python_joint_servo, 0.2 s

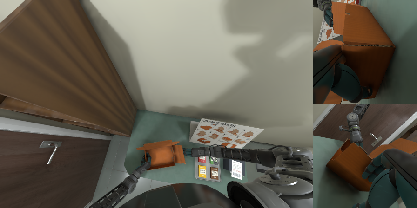R joints -1 61 -83 81 10 45 -9, 110 -243 898, 22 44 -87, 6 88 47, 55, tips 15 12 124, 21 81 125, 4 83 125, -13 82 122. L joints -19 33 -65 74 38 34 -86, 144 91 851, 78 -11 -62, 4 99 -14, 5, tips 15 -37 124, 21 -57 124, 4 -59 125, -13 -61 122. Torso joints 672. Base. Head -12 69. Camera 215 -12 1810, 35 -8 -93, -21 -98 0
right.servo_j([-0.015, 1.059, -1.454, 1.415, 0.177, 0.780, -0.164])
right.gripper.move(0.055)
right.move_thumb(0.015, 0.012, 0.124)
right.move_index(0.021, 0.081, 0.125)
right.move_middle(0.004, 0.083, 0.125)
right.move_ring(-0.013, 0.082, 0.122)
left.servo_j([-0.324, 0.571, -1.136, 1.290, 0.657, 0.599, -1.498])
left.gripper.move(0.005)
left.move_thumb(0.015, -0.037, 0.124)
left.move_index(0.021, -0.057, 0.124)
left.move_middle(0.004, -0.059, 0.125)
left.move_ring(-0.013, -0.061, 0.122)
torso.move(0.672)
base.move(0.000, 0.000, 0.000)
head.move(-0.211, 1.201)

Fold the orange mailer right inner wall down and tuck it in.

right.servo_j([-0.030, 1.093, -1.436, 1.539, 0.195, 0.676, -0.186])
right.gripper.move(0.056)
right.move_middle(0.004, 0.084, 0.125)
left.servo_j([-0.319, 0.553, -1.141, 1.249, 0.641, 0.639, -1.505])
left.gripper.move(0.000)
left.move_thumb(0.016, -0.052, 0.119)
left.move_index(0.021, -0.052, 0.122)
left.move_middle(0.005, -0.054, 0.123)
left.move_ring(-0.012, -0.058, 0.121)
